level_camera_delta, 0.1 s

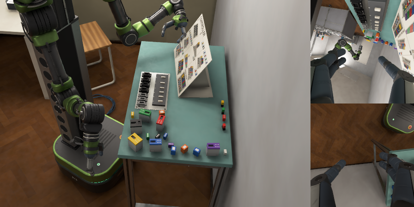R -237 1150 746, 0 100 0, 14 0 99, 79, tips 0 -49 146, 12 48 147, -12 48 147. L 96 1082 1518, -44 34 -83, 90 24 -37, 77, tips 0 48 145, 12 -47 147, -12 -47 147. Base. Camera 1303, 0 73 68, 100 -1 0

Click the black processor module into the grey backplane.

R500500500500500500501t500499500i500501500m500501500 L478510416520519505501t500500500i500500500m500500500 B500500500
